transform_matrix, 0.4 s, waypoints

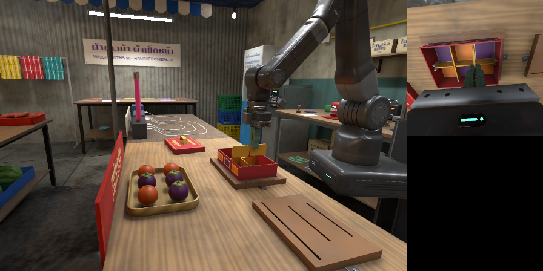R 442 79 109, 0 0 -100, -35 94 0, 2. Base. Camera 569 815 316, 6 -97 -24, -100 -7 1
matrix: -0.938 -0.347 -0.002 0.442 -0.347 0.938 -0.001 0.079 0.002 0.000 -1.000 0.109; gripper: 0.002
base: 0.000 0.000 0.000

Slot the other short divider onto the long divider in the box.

matrix: -0.937 -0.348 -0.001 0.442 -0.348 0.937 -0.002 0.079 0.002 -0.001 -1.000 0.094; gripper: 0.000
